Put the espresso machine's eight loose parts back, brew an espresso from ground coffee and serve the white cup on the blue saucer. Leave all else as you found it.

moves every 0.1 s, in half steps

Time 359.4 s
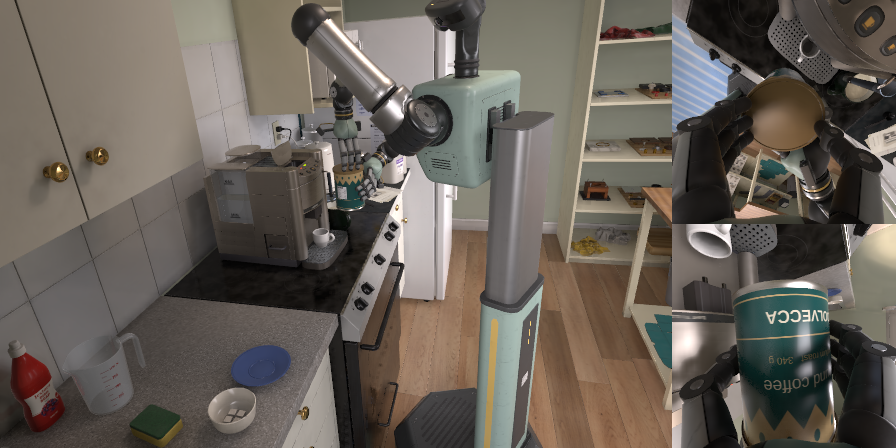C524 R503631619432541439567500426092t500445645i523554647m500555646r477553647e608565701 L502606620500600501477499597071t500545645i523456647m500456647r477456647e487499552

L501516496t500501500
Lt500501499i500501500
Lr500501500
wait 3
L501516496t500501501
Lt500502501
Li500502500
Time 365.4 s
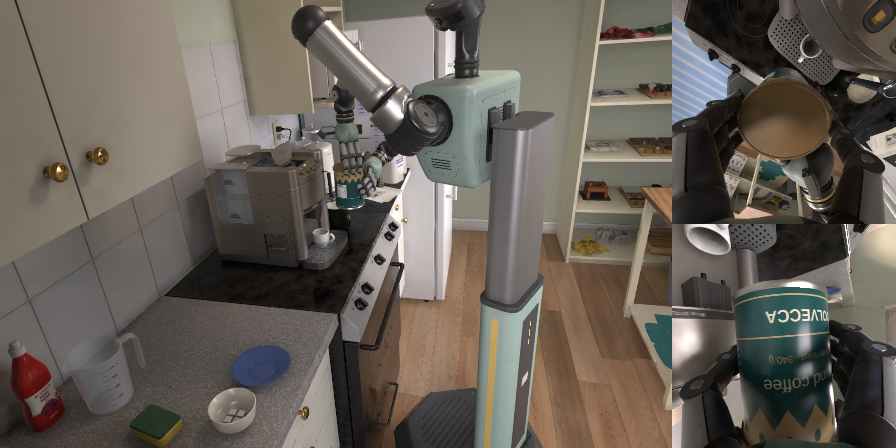C524 R503630619432541439567500426092t500445645i523554647m500555646r477553647e608565701 L502609620500600501477499597101t500560647i523445647m500441647r477445647e487500554

Lt500465499i500520499m500524500r500520499
Lt500463497m500525500r500521499
hold
Li500518500m500523500r500518500
hold
L500488497
L500478497
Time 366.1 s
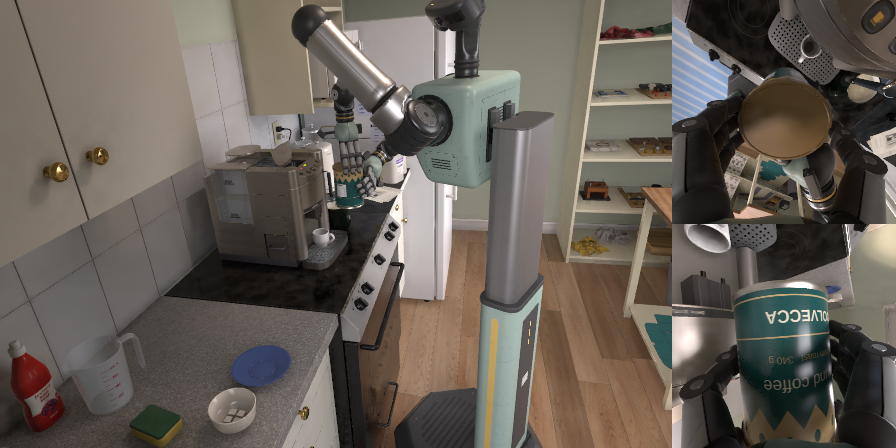C524 R502629619432540438567500426092t500445645i523554647m500555646r477553647e608565701 L502608620500600500477500597101t500561646i523447647m500442647r477447647e487500553

L501470499
L504470498
L508478499500494500500
L514482502500484500500
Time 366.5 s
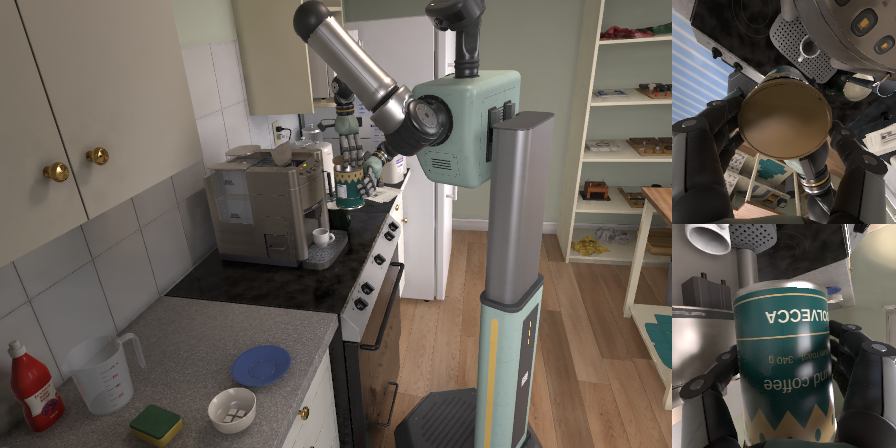C524 R503630619432541439567500426092t500445645i523553647m500555646r477553647e608565701 L503602620500600500474500596101t500561646i523447647m500442647r477447647e488498551

L520488504499474499500e508498509
L524496506499470499500e505502515
L519498503499480499500e501504511
Le498502506
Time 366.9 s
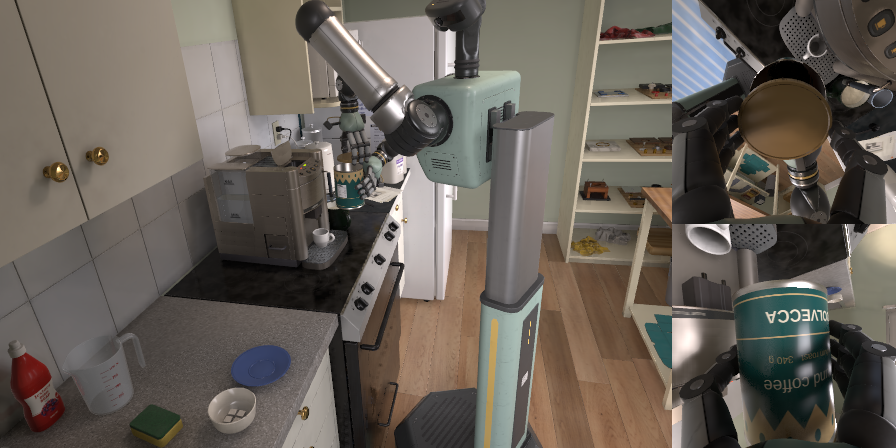C524 R503630619432541439567500426092t500445645i523553647m500555646r477553647e608565701 L507601621501600499458501591101t500561646i523447647m500442647r477447647e489498553

hold
hold
hold
hold
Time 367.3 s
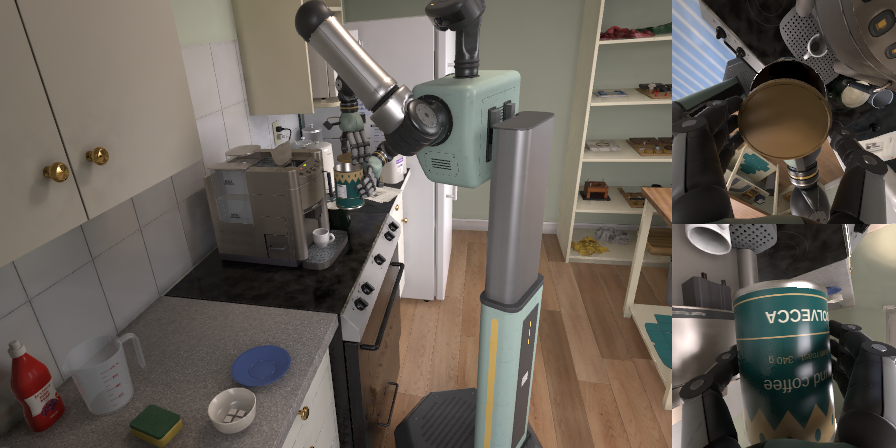C524 R503630619432541439567500426092t500445645i523553647m500555646r477553647e608565701 L507601621501600499458501591101t500561646i523447647m500442647r477447647e489498553

L490504499493500496500
L480508501483500493500
L476510503478500491500
L478510504480500493500
